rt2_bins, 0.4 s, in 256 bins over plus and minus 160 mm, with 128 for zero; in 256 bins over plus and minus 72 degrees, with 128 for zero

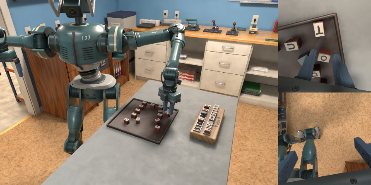R 271 -310 1076, 0 0 -100, 0 -100 0, 110. L 280 498 899, -1 0 -100, 74 67 -1, 32. Base. Camera 1123 431 1488, -86 -8 -50, -9 100 -1

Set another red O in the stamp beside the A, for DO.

0 128 128 128 128 128 128 0 128 128 122 128 128 128 181 128 128 128
